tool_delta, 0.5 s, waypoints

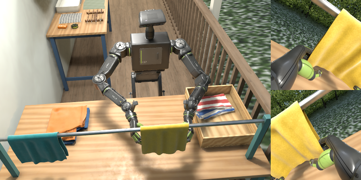R 36 1128 866, 81 39 -44, -47 -3 -88, 35, tips 15 22 124, 21 72 125, 4 72 125, -13 72 122, -28 74 109. L 212 1141 872, -76 39 -52, -56 2 83, 35, tips 15 -22 124, 21 -72 125, 4 -72 125, -12 -72 122, -28 -75 109. Base. Camera 2119, -2 66 75, 100 3 0

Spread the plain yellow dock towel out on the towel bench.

R489490498501500502501t499500500i500501500m500500500l500500500 L487510499499500498500t500500500i500500500m500500500r500500500l500500500
